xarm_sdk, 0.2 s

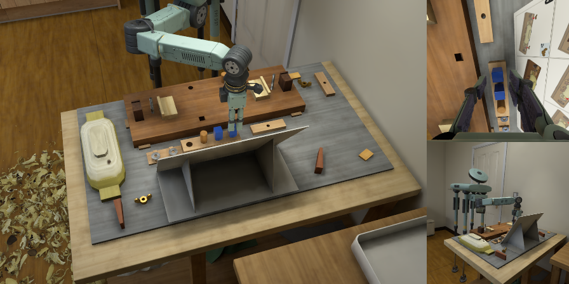R 752 13 123, 0 0 -100, 99 -11 0, 46. Base. Camera 1603 -308 1120, -61 18 -78, 28 96 1
arm.set_servo_cartesian([752.0, 13.1, 123.2, 179.9, -0.1, 83.8])
arm.set_gripper_position(326)
base.move(0.0, 0.0, 0.0)

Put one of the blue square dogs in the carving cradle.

arm.set_servo_cartesian([752.0, 13.1, 113.3, 179.9, -0.1, 88.3])
